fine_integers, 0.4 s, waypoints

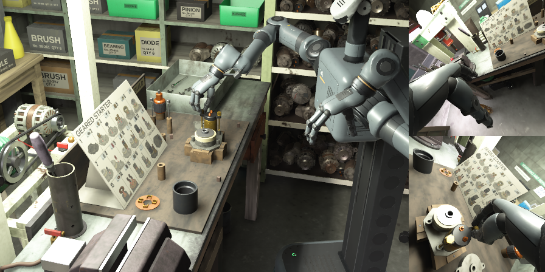R 541 -173 963, 4 1 -100, 94 34 4, 6, tips 15 37 123, 25 60 125, 6 59 124, -13 41 57. L 248 422 1176, 0 1 -100, -100 0 0, 96, tips 17 13 122, 29 -106 123, 6 -107 125, -18 -107 121. Base. Camera 677 1584 1848, -7 -87 -49, -100 8 -1
54069,-17299,96257,17853,25506,525,565,1482,3707,12312,2464,5975,12483,560,5869,12446,-1340,4130,5727,24803,42203,117577,-22202,22197,123,9600,1692,1267,12195,2906,-10600,12348,560,-10692,12459,-1799,-10700,12100,0,0,0

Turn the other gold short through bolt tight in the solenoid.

54359,-17030,96304,26237,16632,356,0,1838,4806,11945,2416,5337,12266,560,5419,12230,-1340,4229,5639,24839,42238,117562,-22203,22199,118,9600,1692,1266,12196,2906,-10599,12349,560,-10691,12459,-1799,-10700,12100,0,0,0
